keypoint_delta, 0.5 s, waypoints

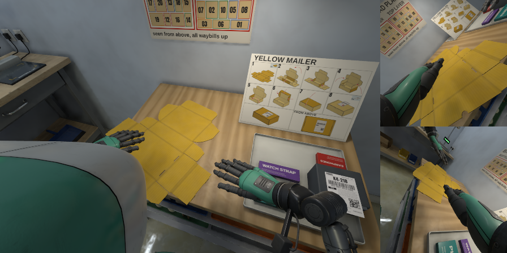R 102 527 202, -17 97 17, -69 -24 69, 28, tips 55 104 74, 26 140 101, 5 153 102, -17 145 98, -40 121 88. L -289 527 347, 16 97 18, -69 24 -69, 28, tips 56 -104 74, 26 -140 101, 4 -153 102, -17 -145 98, -40 -122 85. Base. Camera 1392, -7 73 68, 100 9 0

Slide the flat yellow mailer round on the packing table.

R500500500498499503504501496t500500500i501503497r500500500l499502497 L500500500504499503498501497t500500500i501497496m500500500r500500500l500500500 B556626435
